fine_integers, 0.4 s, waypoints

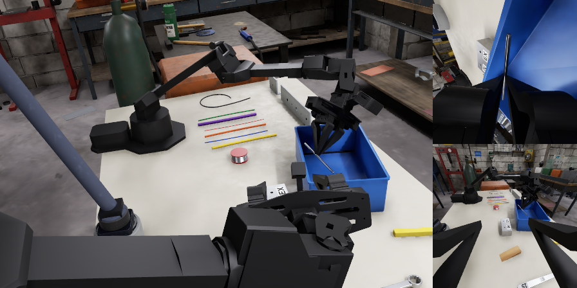R 315 -228 253, 13 95 -28, 99 -11 7, 66. L 472 86 99, -49 -47 -73, 75 18 -63, 4. Camera 197 -656 584, 5 87 -50, 99 -12 -11
31457,-22777,25270,-14884,-13982,-11874,6600,47161,8626,9916,-15824,-23002,10824,365

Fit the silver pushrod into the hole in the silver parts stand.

31460,-22752,25279,-14886,-13977,-11868,6600,45864,6880,13249,-10104,-23986,12312,0
